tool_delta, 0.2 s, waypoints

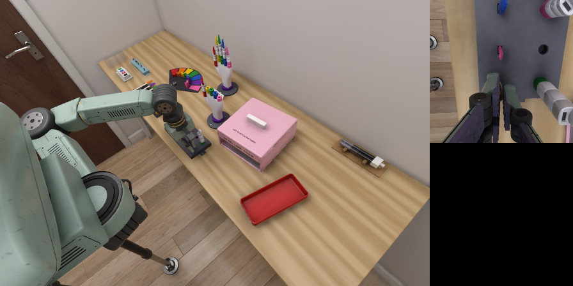R -193 663 507, 6 100 5, 78 -8 61, 2. Base. Camera 1495, -12 79 60, 99 15 0

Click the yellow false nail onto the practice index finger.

R500501492500500500498 B500500500
